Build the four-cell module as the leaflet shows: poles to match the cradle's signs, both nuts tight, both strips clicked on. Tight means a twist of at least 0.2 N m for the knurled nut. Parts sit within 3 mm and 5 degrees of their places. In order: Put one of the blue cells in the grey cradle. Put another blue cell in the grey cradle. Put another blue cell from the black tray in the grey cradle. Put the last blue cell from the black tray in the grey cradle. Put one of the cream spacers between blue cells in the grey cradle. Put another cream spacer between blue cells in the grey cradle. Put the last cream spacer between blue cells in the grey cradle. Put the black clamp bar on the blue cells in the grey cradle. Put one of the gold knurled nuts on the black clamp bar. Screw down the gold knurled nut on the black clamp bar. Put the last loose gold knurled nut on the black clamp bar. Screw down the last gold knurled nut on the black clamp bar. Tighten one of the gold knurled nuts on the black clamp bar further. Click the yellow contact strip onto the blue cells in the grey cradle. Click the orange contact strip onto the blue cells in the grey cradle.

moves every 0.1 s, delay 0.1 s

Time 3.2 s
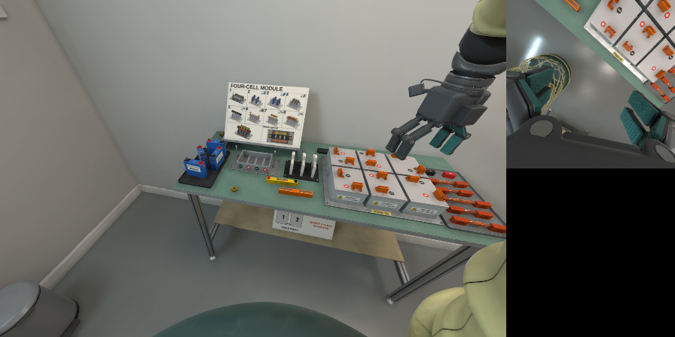C540 R603567343500600500599500516112e525456267

hold
B500500503
B500500512
B500500524
R498500501 B500500535
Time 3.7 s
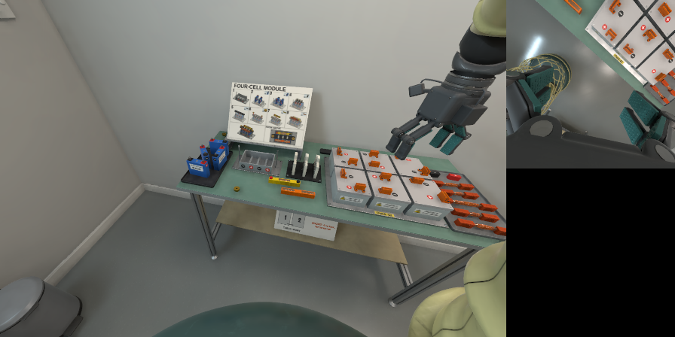C540 R603567343500600500599500516112e525456267

B500500546
B500500555
B500500563
R498499500 B500500569
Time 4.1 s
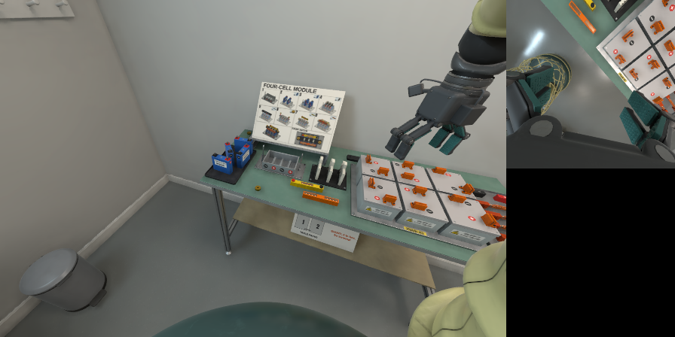C540 R603567343500600500599500516112e526456267

B500500574
R499500500 B500500577
B500500577
B500500575
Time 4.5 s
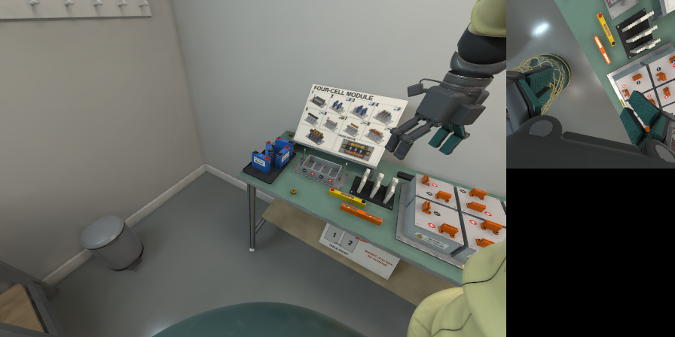C540 R602567343500600500599500516112e526456267

B500500573
B500500568
B500500561
B500500552
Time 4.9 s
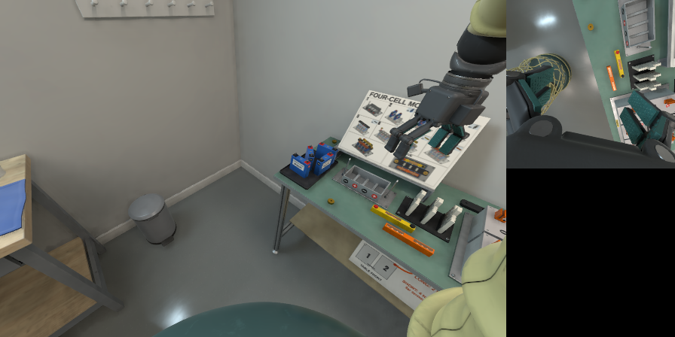C540 R602567343500600500599500516112e526456267

B500500543
R501499499 B500500532
B500500521
R501500499 B500500509
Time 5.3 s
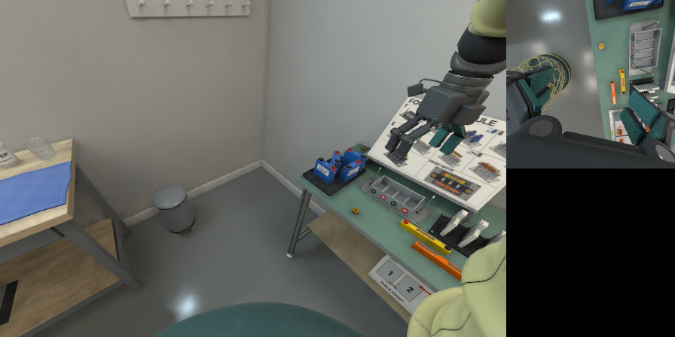C540 R603567343500600500599500516112e525456267

R501500499 B504500501
R501500499 B512500499
B521500499
B530500499
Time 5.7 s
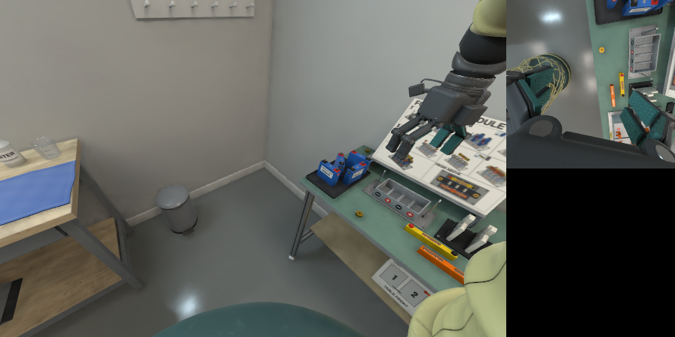C540 R603567343500600501599500516112e525456267

B537500499
B545500499
B552500499
B558500499
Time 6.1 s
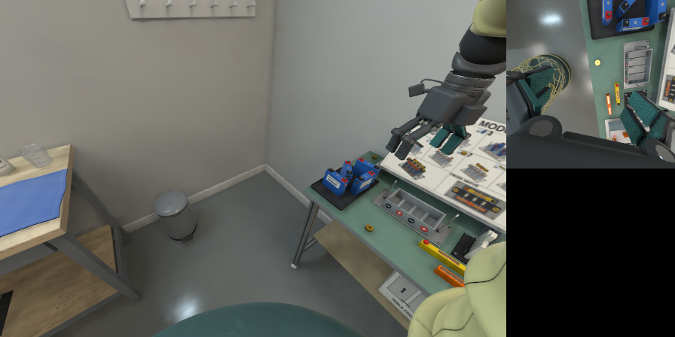C540 R603567343500600501599500516112e525456265

B563500500
B566500500
B568500499
B568500499
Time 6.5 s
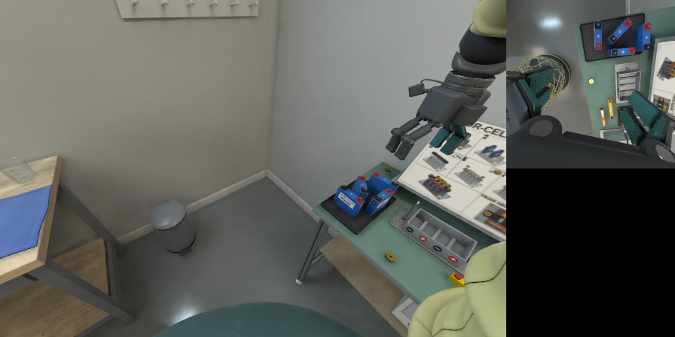C540 R603567343500600500599500516112e526455264

B569500499
B567500499
B563500499
B559500500
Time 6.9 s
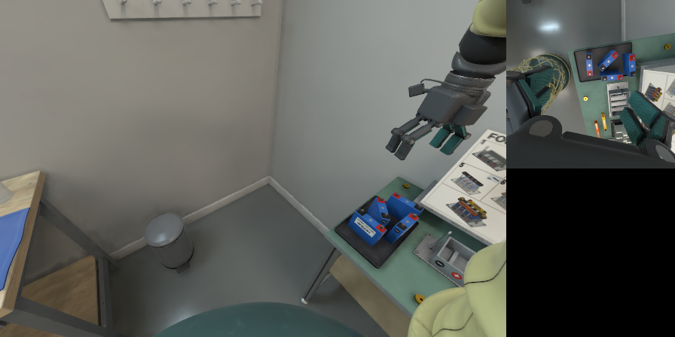C540 R603567343500600500599500516112e526455263

B555500500
B548500499
B541500499
B533500500
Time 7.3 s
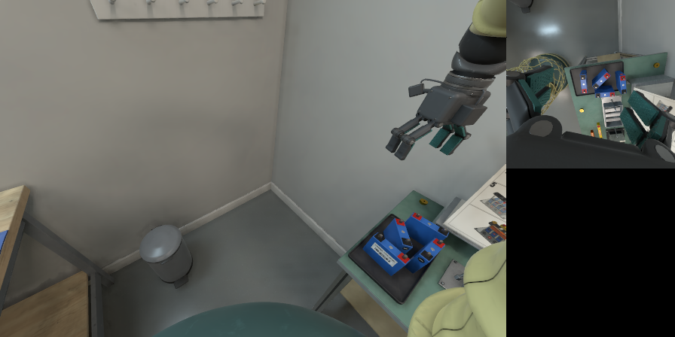C540 R603567343500600500599500516112e525455265

B524500500
B516500500
hold
B501500496
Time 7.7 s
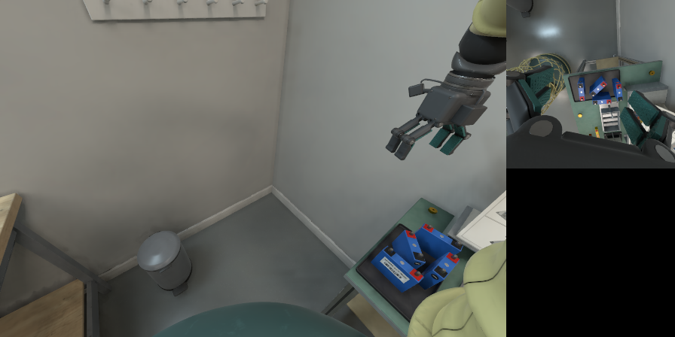C540 R603567343500600500599500516112e525455267

B500500488
B499500480
B499500472
R501500499 B500500463
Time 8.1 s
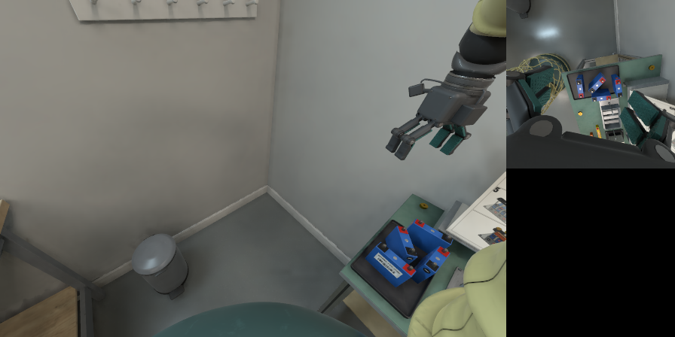C540 R603567343500600500599500516112e525455267

B500500455
B499500449
R500500499 B499500443
B500500437
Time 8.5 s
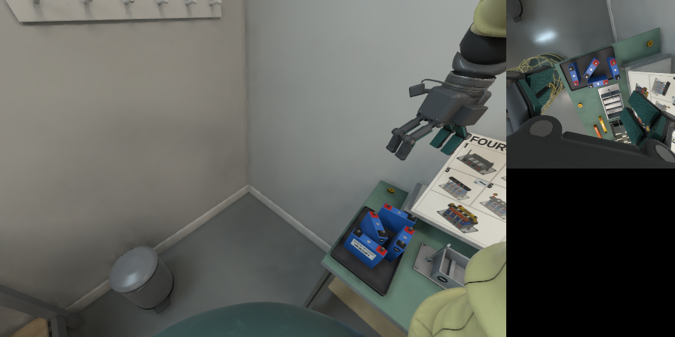C540 R603567343500600500599500516112e524455268

B500500431
R500500500 B500500427
B500500424
R500499499 B500500421
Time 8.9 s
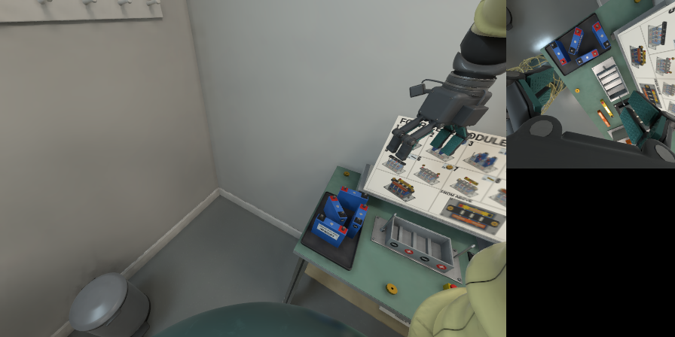C540 R603567343500600500599500516112e524455268

R500499499 B500500419
B500500418
B500500419
B500500420
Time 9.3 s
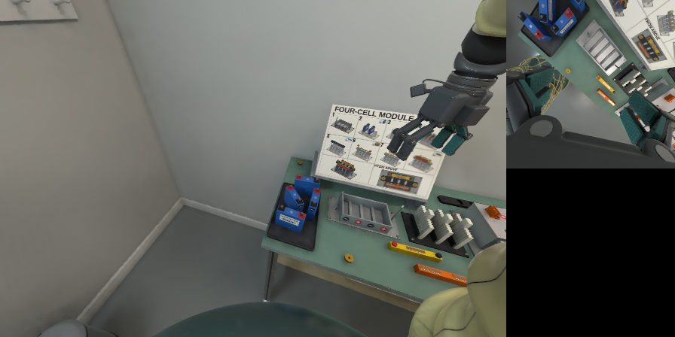C540 R603567343500600500599500516112e524455268

B500500421
B500500425
B500500428
B500500432
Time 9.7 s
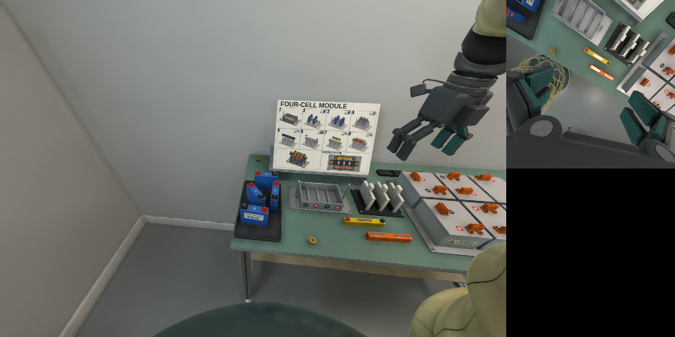C540 R603567343500600500599500516112e524455268

B500500437
B500500443
R499500501 B500500449
B500500457
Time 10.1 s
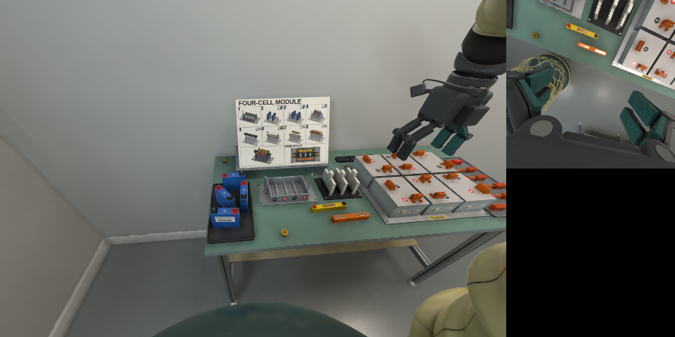C540 R603567343500600500599500516112e524455268

B500500464
R498499500 B500500472
B500500481
B500500489
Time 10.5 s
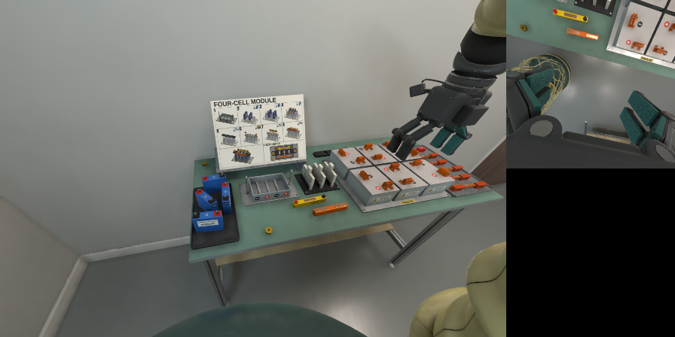C540 R603567343500600500599500516112e525455267

R498500501
hold
hold
hold
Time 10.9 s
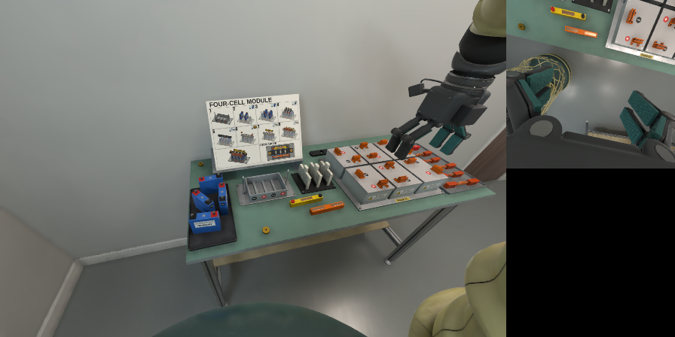C540 R603567343500600500599500516112e525455267

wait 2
R498501501
R496504503498500500500e501500504
R494507506497499499500e503501507
R492510509496499499500e504501509
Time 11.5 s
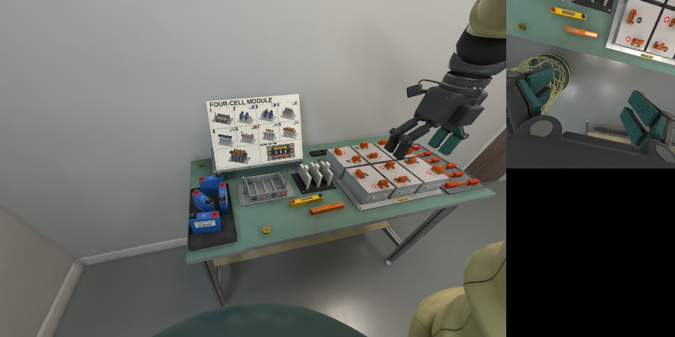C540 R602568344500600499599500516112e525456268

R488513510494499498500e505502512
R485515512493498498500e506502515
R482518515493498497500e507503518
R479522517492498497500e508503520
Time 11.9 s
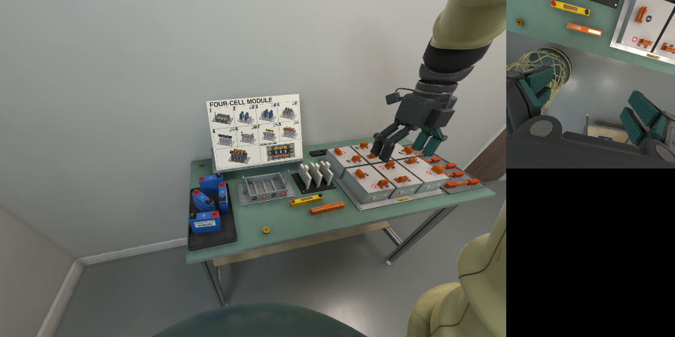C540 R597573348503600491598499518112e527456273

R476524517492498497500e509504522
R473526518492497496500e510505524
R469528519492496495500e511506525
R465530520493496495500e512508527
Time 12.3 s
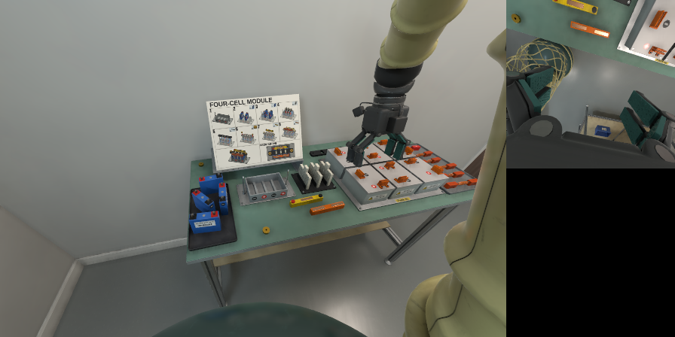C540 R586584356509597478598496522112e530459283

R462530520494496495500e513508527
R459531519495495495500e514509528
R455531519497495496500e515510529
R451530518498495496500e515512529
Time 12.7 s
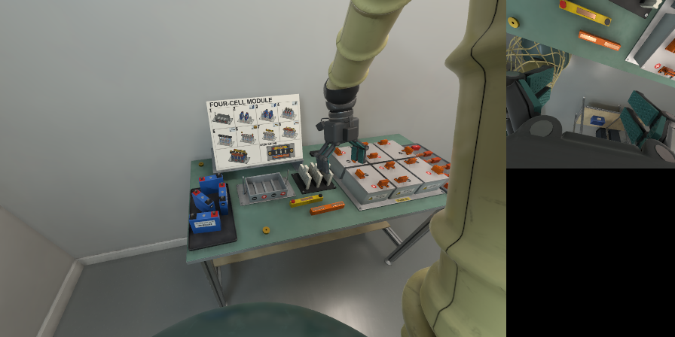C540 R570598365519593470595490529112e535463296

R448529517499495497500e516513529
R445527515501495498500e516514528
R442524514503495499500e517514527
R441521512504496500500e517515527
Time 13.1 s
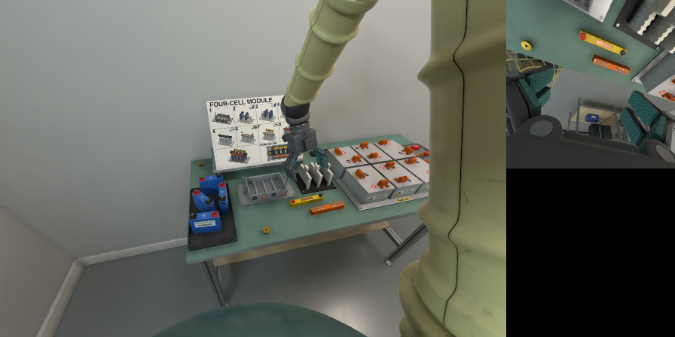C540 R547611372527591469592485536112e540469309

R439518510505497502500e517516527
R438514509506497504500e518516525
R439510508507498505500e517516524
R441505506507500505500e517516522
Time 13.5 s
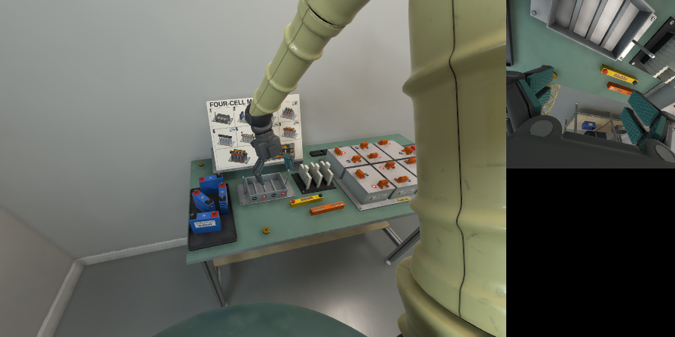C540 R520619377528593477590483540112e546476321

R443501505507500506500e517517521
R446498505507501507500e516516519
R449494504507502508500e516515518
R453491503506502508500e515514516
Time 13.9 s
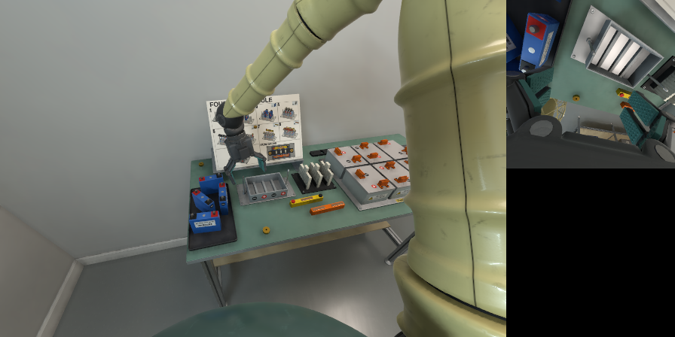C540 R495619380521597487591486538112e552483330

R458489503505503508500e514513514
R463489502505503508500e512512512
R468489502504503508500e512511510
R473488502504503507500e510510509
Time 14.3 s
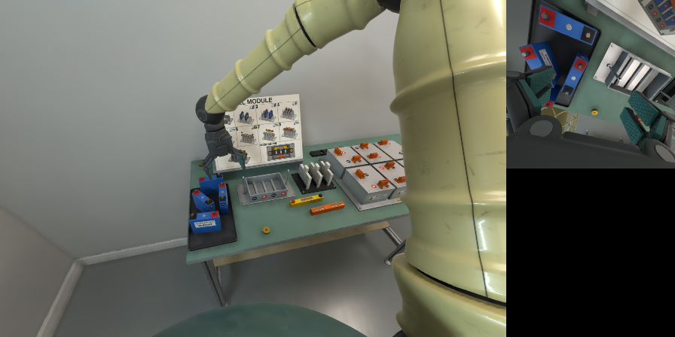C540 R476615382510599495594492534112e556489336

R479490502503502505500e508508507
R484492501502502504500e506506506
R488494501502501503500e505505504
R493496501501501502500
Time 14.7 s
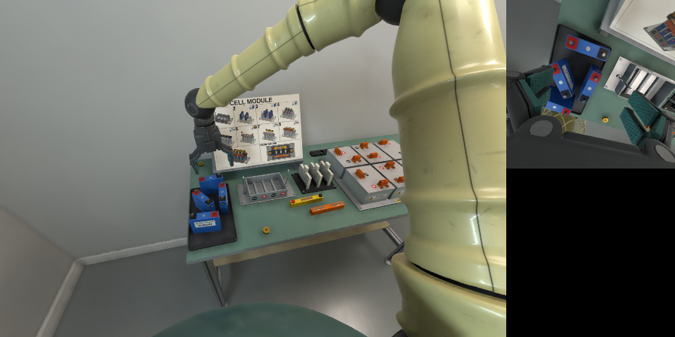C540 R466611382502600499596498530112e559492339

hold
R499500500500500501500
hold
hold
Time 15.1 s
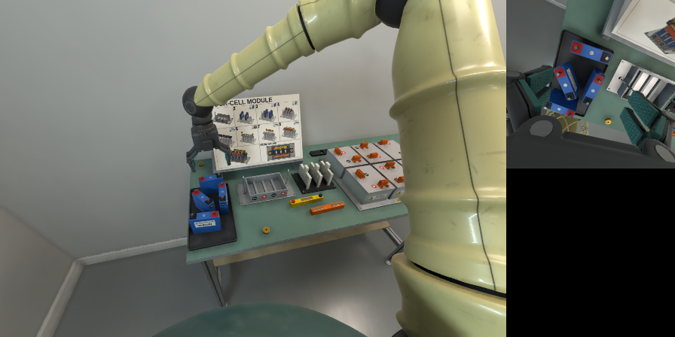C540 R464609383500600500596500529112e560493340

R499507505
R497515512
R495524519
R495529523e488521518
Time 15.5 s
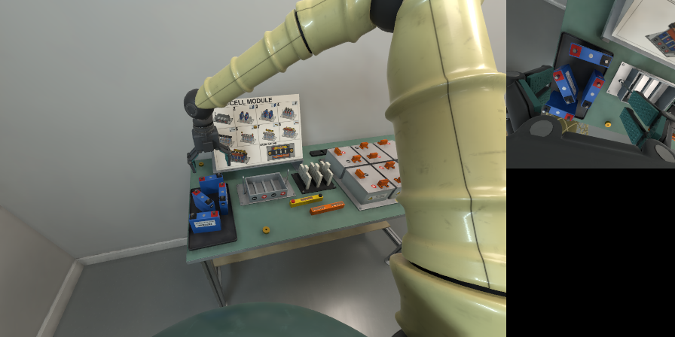C540 R464613385500600500596500529112e558495342

R496525519e492520516
R497517513
R498508506
hold
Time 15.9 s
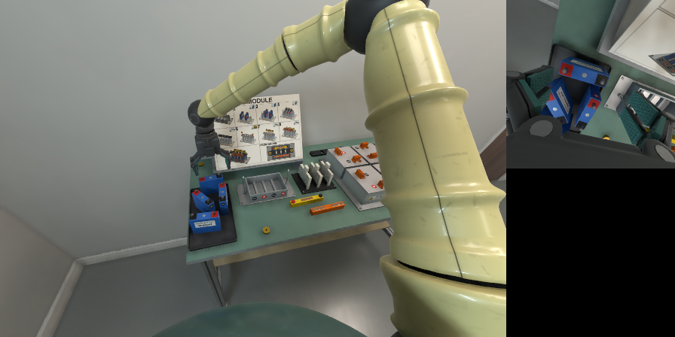C540 R462624393500600499596500529112e554503348

hold
hold
R495509500500501501500
R490519500
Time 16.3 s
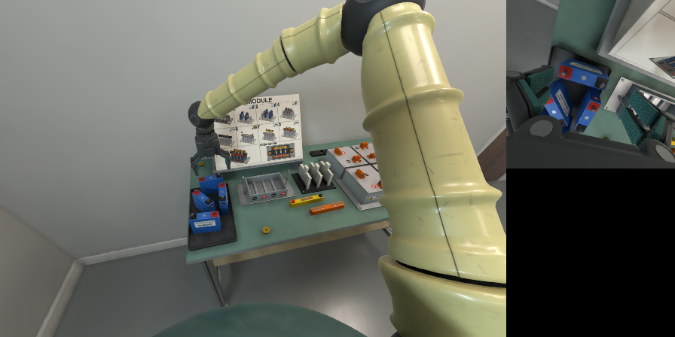C540 R462624394500600500596500529112e554504349

R490530500500501501500
R493535499e488517510
R498529499501501501500e493515509
R500520500
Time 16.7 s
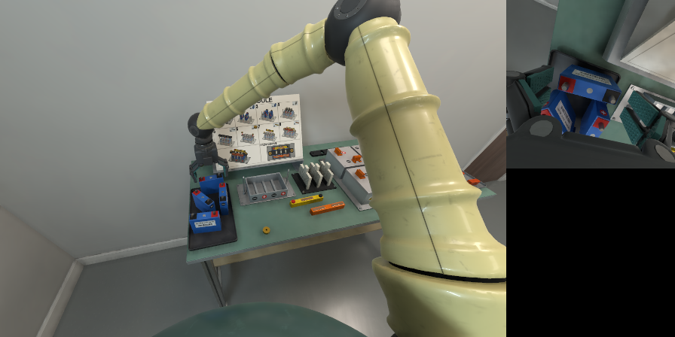C540 R458636394499600500596501527112e549509352

R500509500
hold
hold
hold
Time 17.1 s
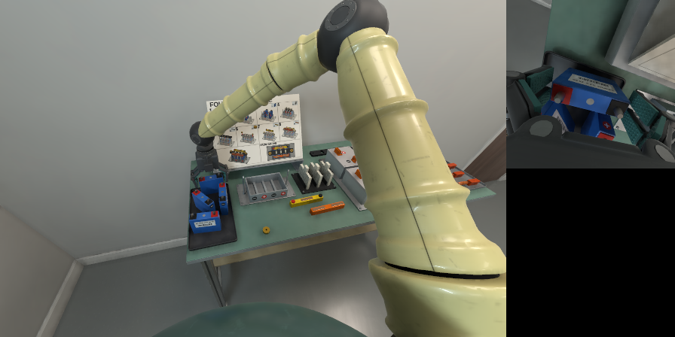C540 R458641394498600501596502527112e547512354

hold
R499500499500500500476
hold
R500500500
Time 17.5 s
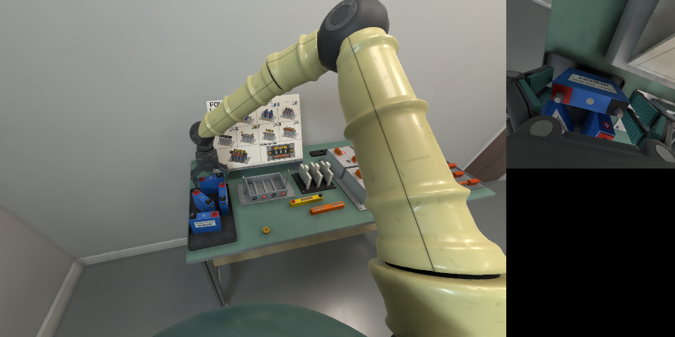C540 R458641394498600501596502527110e547512354

hold
R500498500
R500490500
R501479501500501500500
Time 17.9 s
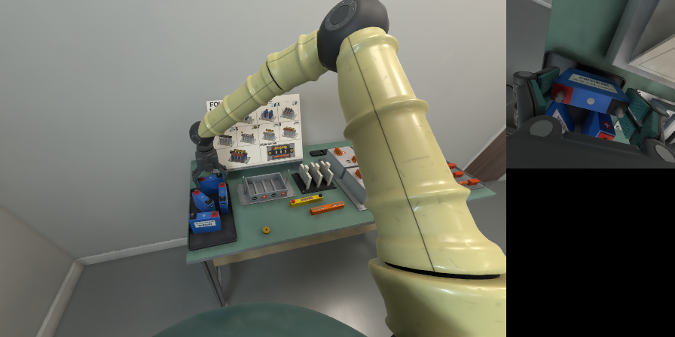C540 R458641394498600500596502527100e547511353

R507464502500505500500
R515454505500511500500e519476485
R528459510500521499500e524476484
R540470515500530499500
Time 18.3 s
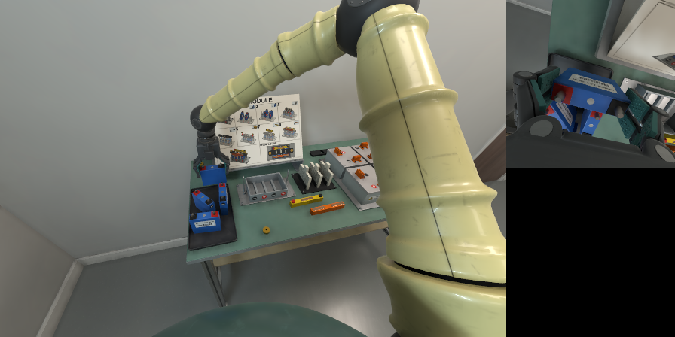C540 R463626396498600501599502515100e552504349

R546481515500534500500
R547486512500535500500e520480483
R547489507500535499500e518481482
R548489503500536499500e516479479
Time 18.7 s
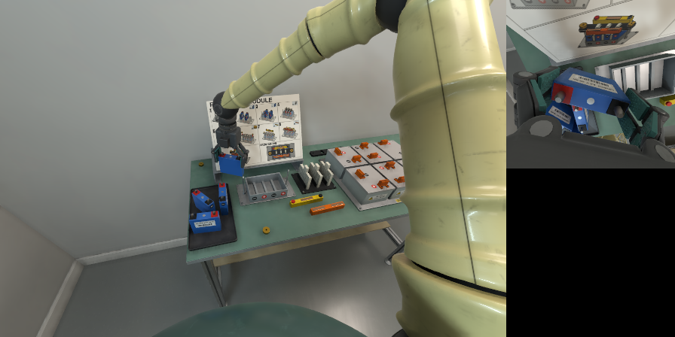C540 R483618401499600501593501464100e562494341

R548489497500536499500e515477477
R548489493500535499500
R549490491500535499500
R548494490499534499500e511481475
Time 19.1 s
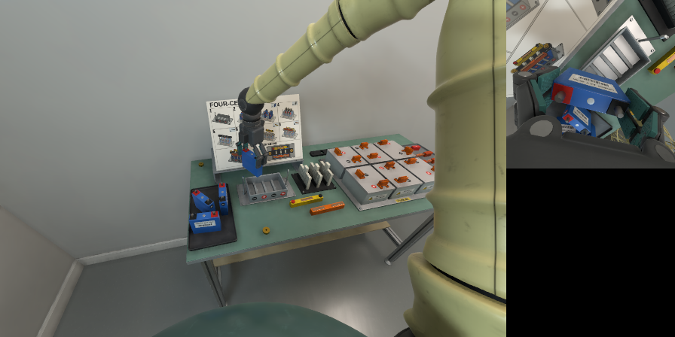C540 R504615400499600501560501420100e569485331

R542507490499530499500e507489485
R532520493500523500500
R518523496500513499500
R506518498500505499500
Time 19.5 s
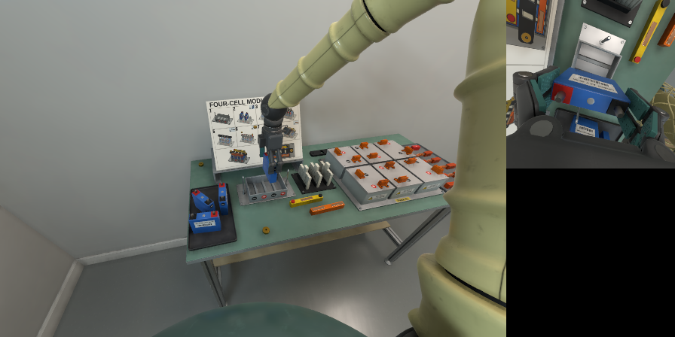C540 R521620396499600500523500403100e572479324

R501509499
hold
R500497499
R498497499
